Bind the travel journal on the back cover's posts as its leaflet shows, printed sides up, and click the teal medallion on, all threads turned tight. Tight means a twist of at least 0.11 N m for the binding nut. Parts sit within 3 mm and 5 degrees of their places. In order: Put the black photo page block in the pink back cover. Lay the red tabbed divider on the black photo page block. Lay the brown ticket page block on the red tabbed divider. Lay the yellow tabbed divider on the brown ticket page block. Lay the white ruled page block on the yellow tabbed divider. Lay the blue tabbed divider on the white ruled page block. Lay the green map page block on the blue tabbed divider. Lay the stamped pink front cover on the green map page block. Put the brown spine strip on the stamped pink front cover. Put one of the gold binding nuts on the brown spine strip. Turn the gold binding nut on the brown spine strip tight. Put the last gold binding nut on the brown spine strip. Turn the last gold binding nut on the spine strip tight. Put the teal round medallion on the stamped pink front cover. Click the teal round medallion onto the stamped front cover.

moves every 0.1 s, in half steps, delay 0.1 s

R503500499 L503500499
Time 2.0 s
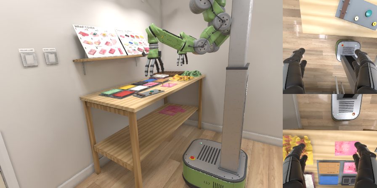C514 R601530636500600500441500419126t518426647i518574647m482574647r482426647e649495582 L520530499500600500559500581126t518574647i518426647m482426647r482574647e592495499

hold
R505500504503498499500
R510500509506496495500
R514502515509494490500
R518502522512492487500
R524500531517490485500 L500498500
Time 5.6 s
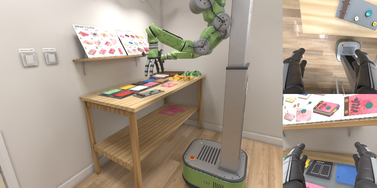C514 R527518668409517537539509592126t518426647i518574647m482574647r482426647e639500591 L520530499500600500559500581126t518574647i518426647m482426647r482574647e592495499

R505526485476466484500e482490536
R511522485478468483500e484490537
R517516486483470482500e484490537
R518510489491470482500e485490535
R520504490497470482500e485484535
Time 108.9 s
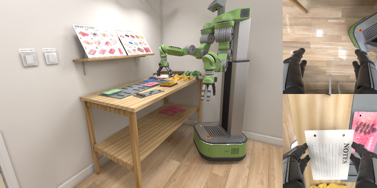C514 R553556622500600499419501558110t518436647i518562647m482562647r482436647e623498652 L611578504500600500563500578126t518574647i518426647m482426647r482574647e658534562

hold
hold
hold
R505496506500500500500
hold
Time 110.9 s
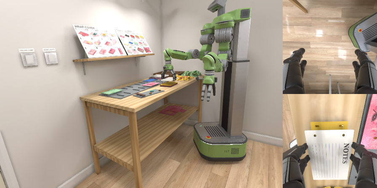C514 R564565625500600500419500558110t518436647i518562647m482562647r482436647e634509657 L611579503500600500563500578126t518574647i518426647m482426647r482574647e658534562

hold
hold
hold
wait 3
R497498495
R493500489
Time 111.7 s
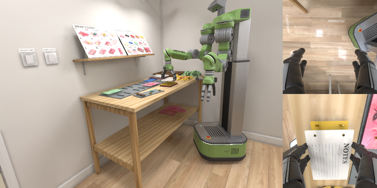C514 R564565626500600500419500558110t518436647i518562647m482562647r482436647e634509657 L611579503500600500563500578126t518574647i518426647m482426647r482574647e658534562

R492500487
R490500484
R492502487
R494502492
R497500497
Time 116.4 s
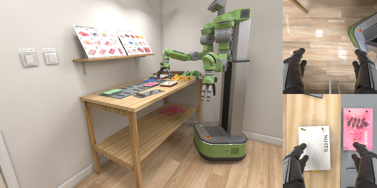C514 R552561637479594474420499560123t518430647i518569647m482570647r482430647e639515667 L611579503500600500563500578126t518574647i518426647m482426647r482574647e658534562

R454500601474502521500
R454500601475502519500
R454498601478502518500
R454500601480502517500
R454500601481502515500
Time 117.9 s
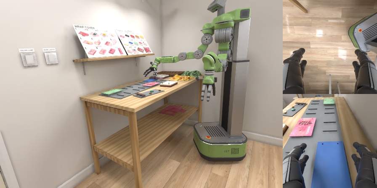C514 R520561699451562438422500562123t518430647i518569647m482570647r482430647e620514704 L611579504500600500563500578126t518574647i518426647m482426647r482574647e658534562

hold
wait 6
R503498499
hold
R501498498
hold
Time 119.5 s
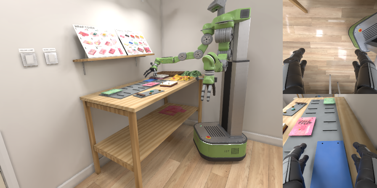C514 R521563698451561438422500562123t518430647i518569647m482570647r482430647e620514704 L611579504500600500563500578126t518574647i518426647m482426647r482574647e658534562

R501538503
R503536503
R503528503
R504518501
R502508501
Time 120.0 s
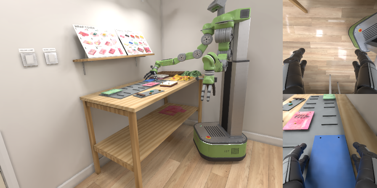C514 R521572699451561438421500562123t518430647i518569647m482570647r482430647e619517705 L611579504500600500563500578126t518574647i518426647m482426647r482574647e658534562

Rt500500499
hold
hold
R503500499t500505500i500496500m500496500r500505500
R504496499
R503494499502500501500t500505500i500496499m500496499r500506500
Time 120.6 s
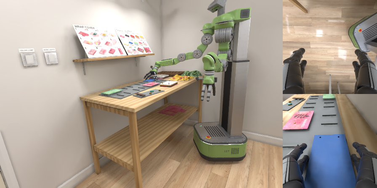C514 R521572699451561438422501562118t518433646i518567647m482568647r482431646e619517705 L611579504500600500563500578126t518574647i518426647m482426647r482574647e658534562

Rt500503500i500496499m500496499r500506500
Ri500497500m500496500
Ri500499500m500499500r500501500
Rt500501501i500494502m500493502r500507502
Rt500504502i500488502m500487503r500513503
R502496501t500507502i500485502m500483503r500517503
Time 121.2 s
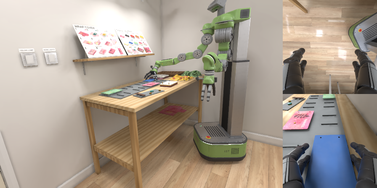C514 R521572699451562438422500562108t518437647i518562647m482565646r482436646e619517705 L611579504500600500563500578126t518574647i518426647m482426647r482574647e658534562

R502492501
R502484501t500497498i500509498m500498500r500501500
R504478499i500513498
R503472499
R503470499m500496500
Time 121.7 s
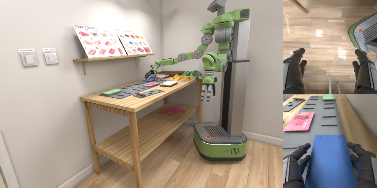C514 R521569699451562438422500562101t518440647i518557647m482564646r482436646e620516704 L611579504500600500563500578126t518574647i518426647m482426647r482574647e658534562

R502470501r500503500
R502474501r500504500
R502484501m500496501
R503490499r500505501
R503494499m500495501
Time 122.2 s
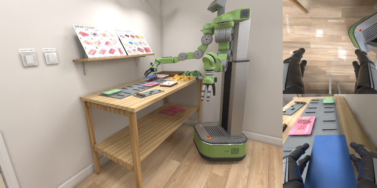C514 R521563699451562438422500562108t518438646i518562647m482564646r482436646e620514704 L611579504500600500563500578126t518574647i518426647m482426647r482574647e658534562

Rr500505501
R502498501m500494501r500506501
Rm500494502r500506502
hold
R506498495m500493502r500507502
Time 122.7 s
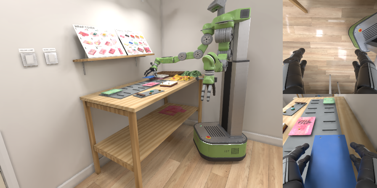C514 R521562699451562438422500562108t518438646i518562647m482564646r482436646e620514704 L611579504500600500563500578126t518574647i518426647m482426647r482574647e658534562

R510498488
R518498476
R525498466m500492501r500508501
R536498451500498500500
R547498437
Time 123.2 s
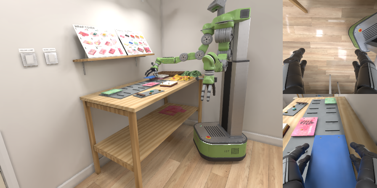C514 R524562695451562439422500562108t518438646i518562647m482564646r482436646e624517701 L611579504500600500563500578126t518574647i518426647m482426647r482574647e658534562

R555498425497498501500m500491502r500509502
R557498417497498501500
R561500414
R561500414498496499500
R557500413m500490501r500510501
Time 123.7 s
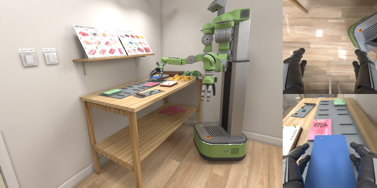C514 R538562675451561438421499562108t518438646i518562647m482563646r482437646e642525688 L611579503500600500563500578126t518574647i518426647m482426647r482574647e658534562

R549498411
R538498407497496501500
R528498404r500511502
R533500408m500489502
R547500418498498499500
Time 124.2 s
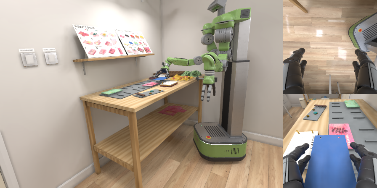C514 R549562650452561437420499560108t518438646i518562647m482563646r482437646e656528679 L611579503500600500563500578126t518574647i518426647m482426647r482574647e658534562

R560498435
R568498452r500512502
R561498467497498501500m500488502
R545498476
R529500486
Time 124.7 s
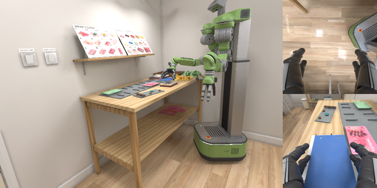C514 R564562634452560436420499560108t518438646i518562647m482563646r482437646e671529676 L611579503500600500563500578126t518574647i518426647m482426647r482574647e658534562

R515500492
R508500496m500487502r500513502
hold
Rm500487503r500513503
hold
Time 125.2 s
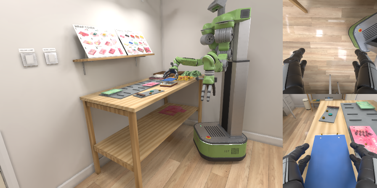C514 R568562631453560436419500559108t518438646i518562647m482563646r482437646e675529676 L611579503500600500563500578126t518574647i518426647m482426647r482574647e658534562

Rm500486503r500514503
Rm500486502r500514502
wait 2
R499498497
R495500494m500485502r500515502e492506500
R493500489500498500500e488512498 Le500500500
R492500487r500515501e486514498 Le500496500
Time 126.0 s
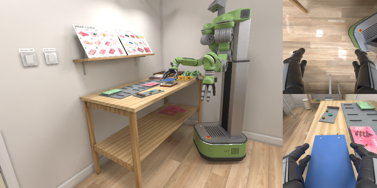C514 R567562630453560435419500559108t518438646i518562647m482563647r482437647e674529676 L611579503500600500563500578126t518574647i518426647m482426647r482574647e658534562

R490500484m500485501
R490500484
R492500487m500484501
R495502490r500516502
R498500493m500484502
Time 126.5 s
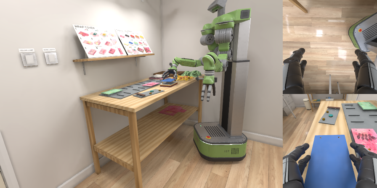C514 R564563626453560435419500558108t518438646i518562647m482563646r482437646e670531675 L611579503500600500563500578126t518574647i518426647m482426647r482574647e658534562

R501500498
R500500500
R500502500r500517502
R502502501
R503504503m500483502
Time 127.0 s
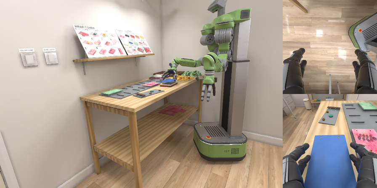C514 R563563625453560435419500558108t518438646i518562647m482563646r482437646e669531675 L611579503500600500563500578126t518574647i518426647m482426647r482574647e658534562

R501506503
R502508501m500483503r500518503
R502512501
R504518501
R501518503r500518502
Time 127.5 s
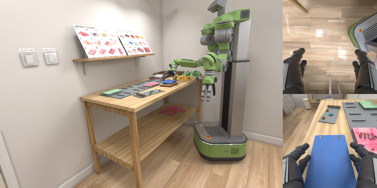C514 R563566625453560435419500558108t518438646i518562647m482563646r482437647e669532675 L611579503500600500563500578126t518574647i518426647m482426647r482574647e658534562

R501514503m500482502
hold
R504502501
Rm500482502r500519502
Rm500481502
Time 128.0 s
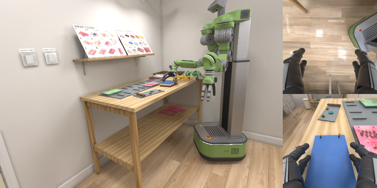C514 R564569625453560435419500558108t518438646i518562647m482563646r482437647e669533675 L611579503500600500563500578126t518574647i518426647m482426647r482574647e658534562

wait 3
R501500503
hold
Rm500480502r500520502
R501498503
hold
Rt500494501i500506500m500486504r500514504
Rt500492500i500508500m500490504r500510504
Rm500491504r500509504
Rm500493504r500509504
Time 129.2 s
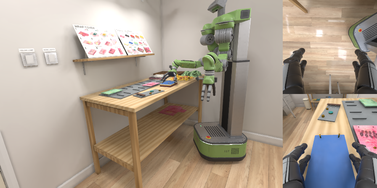C514 R563569625453560435419500558121t518431647i518568647m482563648r482436648e669533675 L611579503500600500563500578126t518574647i518426647m482426647r482574647e658534562

Rm500494503r500508503
R502500501m500496502r500507502
Rm500497501r500505501
Rm500498500r500504501
Rm500499499r500503500
Rm500500499r500502500
Rm500501499r500501500
Rm500502499r500499500
Rm500502499r500498499
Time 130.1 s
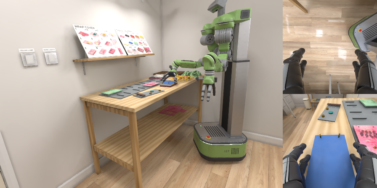C514 R564569625453560435419500558124t518430646i518570647m482566648r482435648e669533675 L611579503500600500563500578126t518574647i518426647m482426647r482574647e658534562

Rm500504499r500498499
Rr500496499
Rm500503499r500496499
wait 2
R501486503
R501474504
R494466513
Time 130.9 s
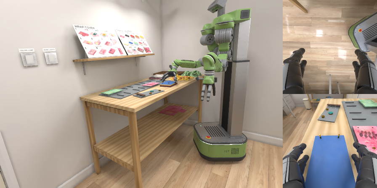C514 R563567625453560435419500558124t518430646i518570647m482570647r482431647e669533675 L611579503500600500563500578126t518574647i518426647m482426647r482574647e658534562

R484464524
R469472547
R455486570
R447494582501502498500
R444498585
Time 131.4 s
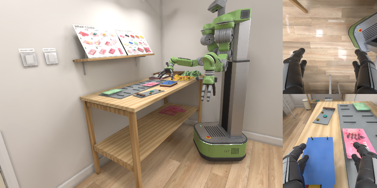C514 R555561637453560435419500558124t518430646i518570647m482570647r482430647e663530676 L611579503500600500563500578126t518574647i518426647m482426647r482574647e658534562

R444498585502502501500
R444498585502504501500
R444498585
R444498585
R443498587502504501500
